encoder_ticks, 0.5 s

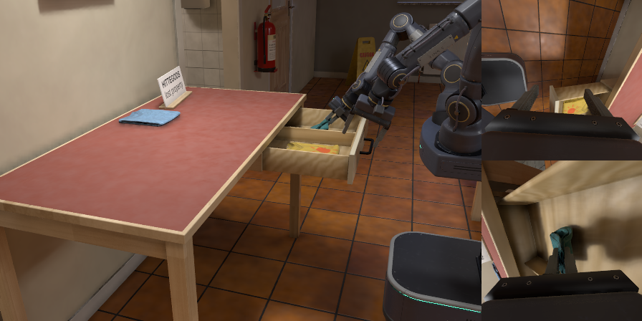R joints 29 50 22 110 -147 31 24, 571 -249 724, 67 0 -74, -74 0 -67, 9. L joints -35 0 -66 120 4 38 -130, 366 355 890, 34 -18 -92, 94 0 34, 90. Torso joints 424. Base. Camera 261 1709 1364, 32 -87 -38, -94 -34 -2
2376,2622,2298,3300,375,2397,2322,9,1655,2045,1300,3417,2095,2485,574,90,424,0,0,2048

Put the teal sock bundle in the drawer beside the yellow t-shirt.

2322,2586,2234,3312,499,2334,2260,5,1655,2045,1300,3417,2095,2485,574,90,424,0,0,2048
